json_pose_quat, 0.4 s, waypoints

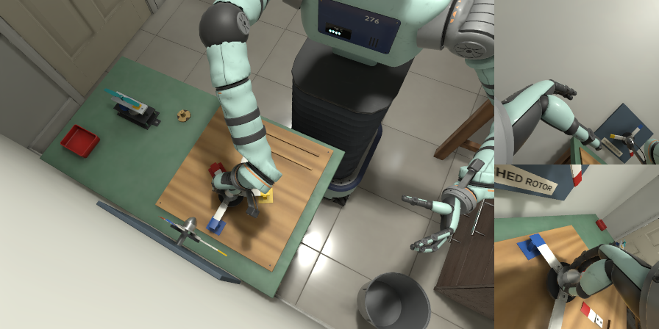R 569 -122 55, 0 0 -100, 22 -98 0, 27, tips 13 19 104, 20 59 105, 4 57 105. L 474 284 177, 48 -87 12, -86 -49 -12, 81, tips 13 10 103, 18 -89 104, 3 -89 105. Base. Camera 722 124 867, -27 -27 -92, -48 87 -11
{"right": {"position": [0.569, -0.122, 0.055], "rotation": [0.000, -0.994, -0.110, 0.001], "gripper": 0.027, "thumb": [0.013, 0.019, 0.104], "index": [0.020, 0.059, 0.105], "middle": [0.004, 0.057, 0.105]}, "left": {"position": [0.474, 0.284, 0.177], "rotation": [0.340, 0.550, -0.373, 0.665], "gripper": 0.081, "thumb": [0.013, 0.010, 0.103], "index": [0.018, -0.089, 0.104], "middle": [0.003, -0.089, 0.105]}, "base": [0.000, 0.000, 0.000]}

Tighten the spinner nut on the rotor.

{"right": {"position": [0.568, -0.121, 0.055], "rotation": [0.002, -0.857, -0.515, 0.001]}, "left": {"position": [0.473, 0.284, 0.177]}}
